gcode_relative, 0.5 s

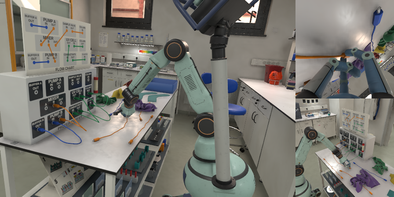R 463 -191 10, 31 -61 -73, 34 -65 68, 19, tips 0 28 102, 12 2 142, -12 2 143. Base. Camera 10 928 455, 27 -93 -25, -95 -29 8

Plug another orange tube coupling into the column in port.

G91 G1 X-40.2 Y-15.0 Z83.2 A0.6 B0.2 C7.9 S15.6
